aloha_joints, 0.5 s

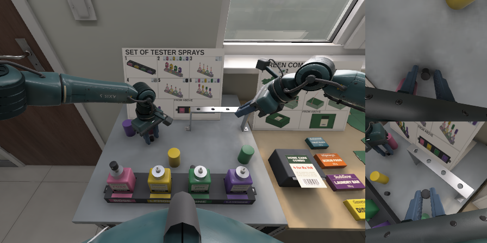R joints 79 62 -80 109 -89 57 -9, 503 -190 168, 34 47 -81, 81 -59 0, 17. L joints 92 22 -118 79 -82 64 -76, 518 121 15, 0 0 -100, -76 65 0, 33. Torso joints 377. Base. Head 0 45. Camera 111 0 508, 71 0 -70, 0 -100 0
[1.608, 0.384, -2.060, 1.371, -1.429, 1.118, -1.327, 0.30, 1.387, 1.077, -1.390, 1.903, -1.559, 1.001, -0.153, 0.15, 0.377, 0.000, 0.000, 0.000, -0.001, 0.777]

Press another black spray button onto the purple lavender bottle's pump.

[1.609, 0.383, -2.060, 1.371, -1.429, 1.118, -1.326, 0.30, 1.357, 1.226, -1.303, 2.160, -1.233, 1.152, -0.629, 0.09, 0.376, 0.000, 0.000, 0.000, -0.001, 0.777]
